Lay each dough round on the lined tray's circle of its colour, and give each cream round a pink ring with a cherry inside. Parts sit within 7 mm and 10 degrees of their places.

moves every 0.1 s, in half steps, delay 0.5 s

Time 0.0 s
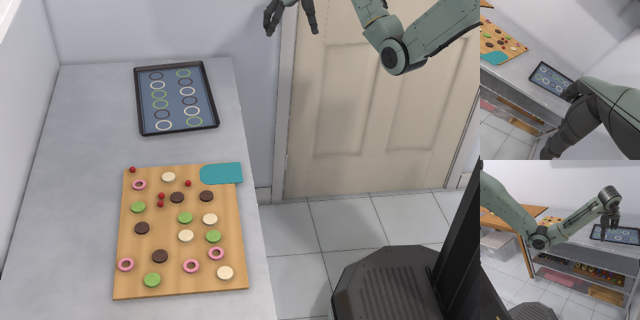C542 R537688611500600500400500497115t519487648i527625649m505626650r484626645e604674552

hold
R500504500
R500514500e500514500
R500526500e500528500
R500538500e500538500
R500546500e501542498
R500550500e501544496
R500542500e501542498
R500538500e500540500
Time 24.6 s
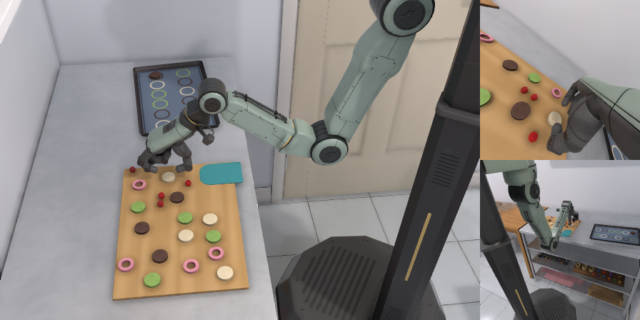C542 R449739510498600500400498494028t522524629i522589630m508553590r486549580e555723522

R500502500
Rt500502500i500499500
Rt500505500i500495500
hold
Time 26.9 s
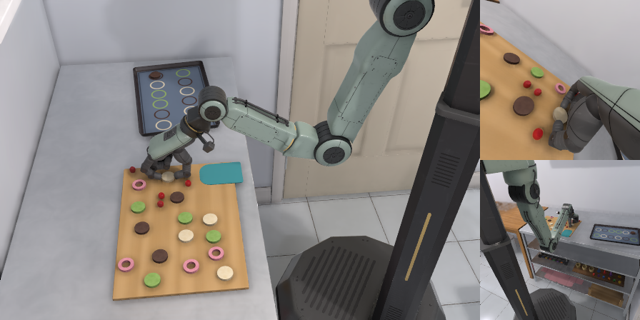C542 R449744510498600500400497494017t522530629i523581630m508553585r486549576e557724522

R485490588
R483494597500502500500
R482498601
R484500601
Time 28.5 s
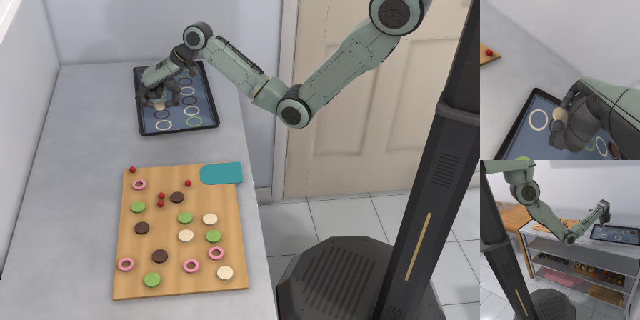C542 R436736584498600499400498497016t522531629i523580630m508553584r486549575e537711551

R485506588502502501500t501501499
R488510573
R491516554
R494520534
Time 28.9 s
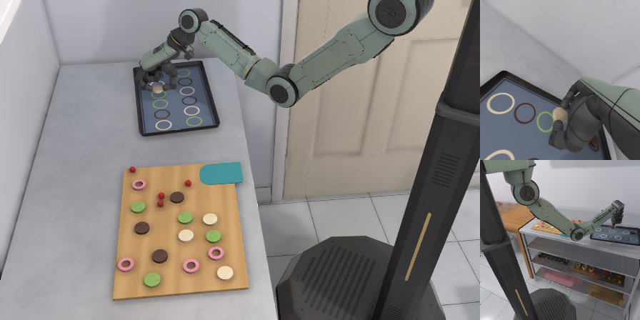C542 R432736607498600499400498498016t522531629i523580630m508553584r486549575e530702564

R496520517
R497516505
R498508500
R500502500500502500500
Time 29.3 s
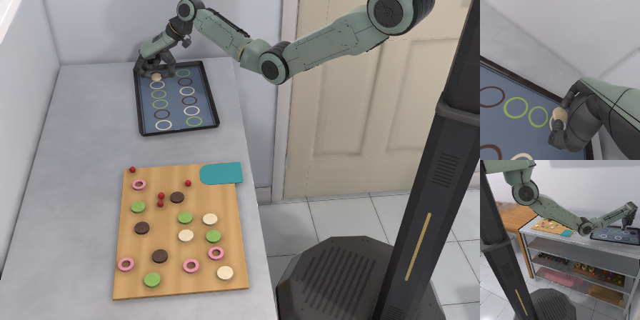C542 R429738624498600499400498499016t523531628i523580630m508553584r486549575e525691574

hold
hold
R500514498
R500528498
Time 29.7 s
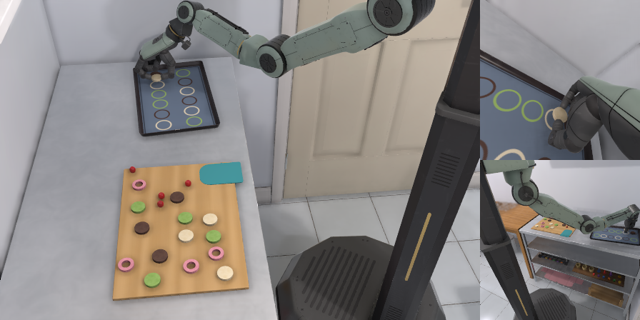C542 R428741626498600500400498499016t523531628i523580630m508553584r486549575e525690576

R500526498
R500516500t499501500
R500508500t500501500i500499500
Rt500499500i500501500
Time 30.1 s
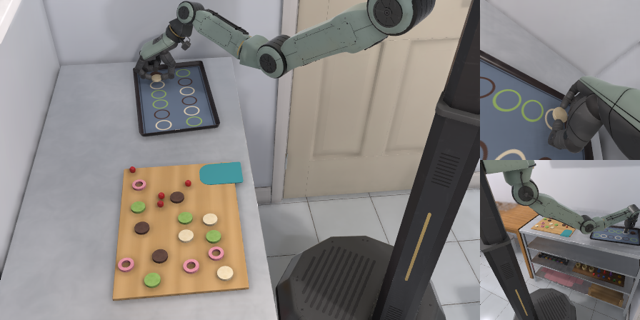C542 R428743626498600500400498500016t523531628i523580630m508553584r486549575e525690576

hold
Rt500498500i500501500
Rt500498500i500501500
Rt500497500i499503500
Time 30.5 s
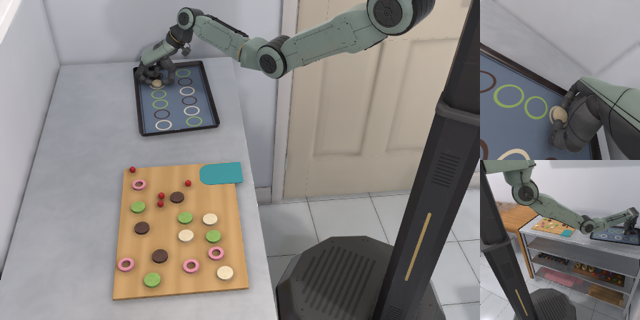C542 R428747626498600500400498500016t523532629i523580630m508553584r486549575e525690575

Rt500496500i499505500m500500502r500500501
Rm500500503r500500503
Ri500503500m500500504r500500504
hold
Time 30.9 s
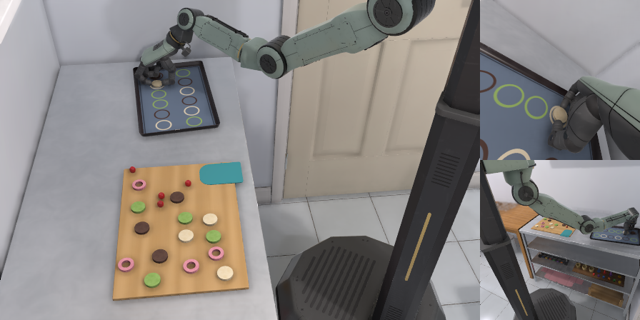C542 R428747626498600500400498500018t523529628i523581630m508553584r486549575e525690575

R500496500m500500502
R500490500
R502480500
R501474496t499498500i499502500
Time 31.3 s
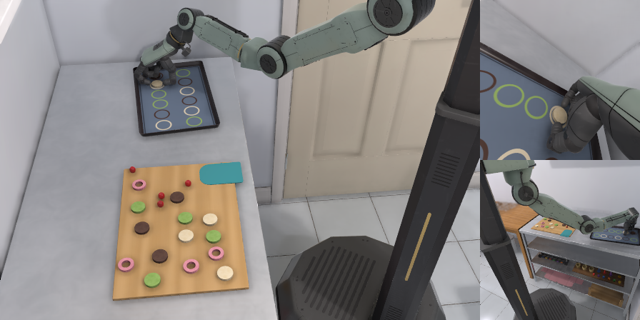C542 R428747626498600500400498500025t523526628i522586630m508553587r486549578e525690575

R502466485500506500500
R506462467500510500500
R511470446500514500500
R514478424500514500500
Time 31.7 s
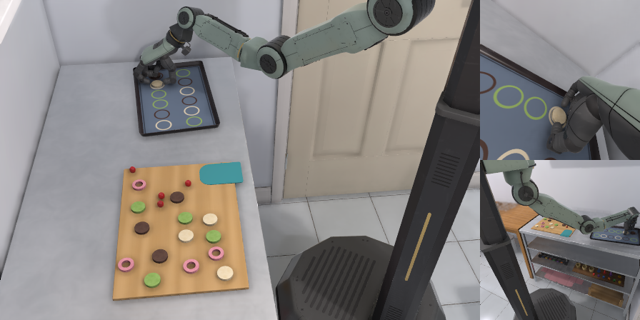C542 R428744626498600500400498500025t523525628i522587630m508553589r486549579e525690575

R518488407500514498500
R522496398500514498500
R522502393500514498500
R520502392500516498500
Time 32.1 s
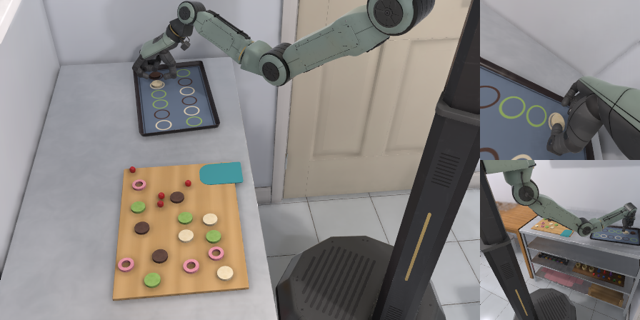C542 R430737619497600500400497507028t522524628i522589630m508553589r486549579e528697569

R520502392498516499500
R520502392498514499500
R520502392500514500500
R522502391500514500500
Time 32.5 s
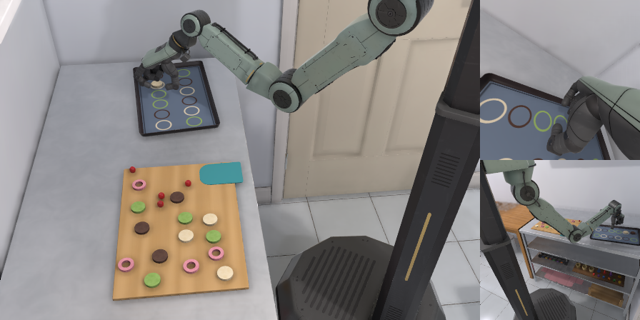C542 R434735597497600501402497518028t522524628i522589630m508553589r486549579e535709554

R522502393500514498500
R521502394500514498500
R521502394498514499500
R521500394498514499500
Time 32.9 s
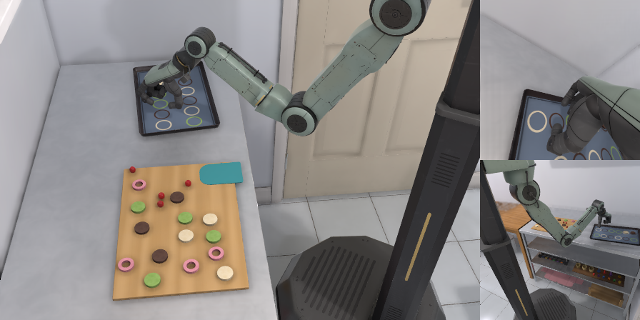C542 R439735573497600501405497530028t522524628i522589630m508553589r486549579e543717540

R521500394500514498500
R521500394500514498500
R521502394500514498500
R519500394500514500500
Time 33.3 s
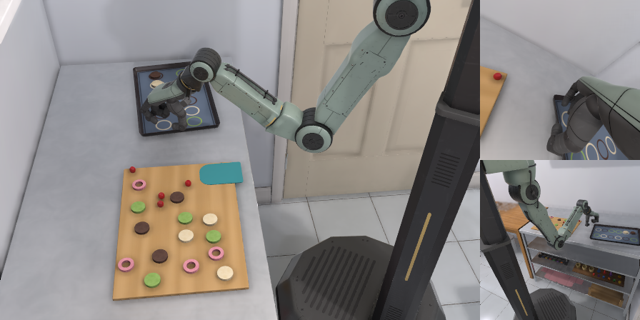C542 R444735549497600501409497541028t522524628i522589630m508553589r486549579e550721529

R521500394498514500500
R521502396498514499500
R518504407500514498500
R513504420500512498500
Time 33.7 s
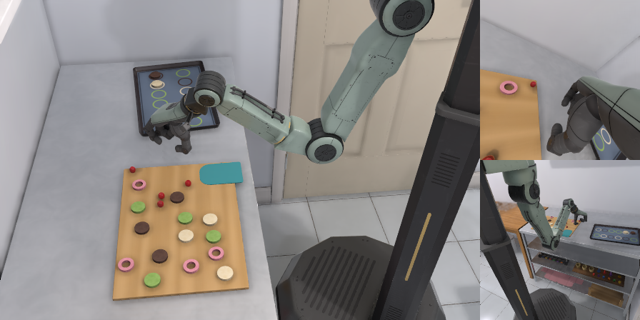C542 R450736525498600502414497551028t522524628i522589630m508553589r486549579e553723520

R511508439498512499500
R510512456498510499500
R504512474500506500500
R501512487500504500500
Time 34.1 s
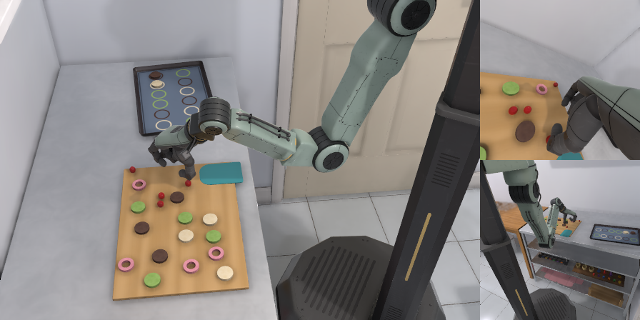C542 R454736503497600502421497561028t522524628i522589630m508553589r486549579e553722512

hold
hold
R500500502
hold
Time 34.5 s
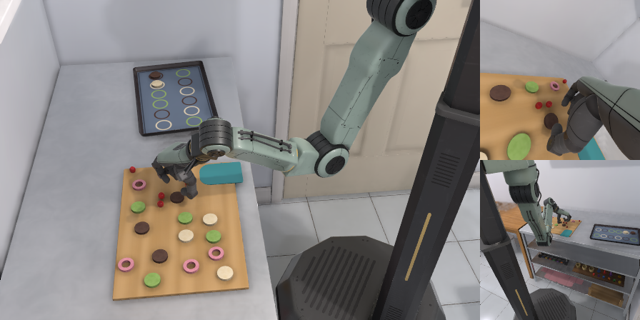C542 R456738492498600502425497567028t522524628i522589630m508553589r486549579e552721507

R502504500
R502520500
R502534501
R500532502
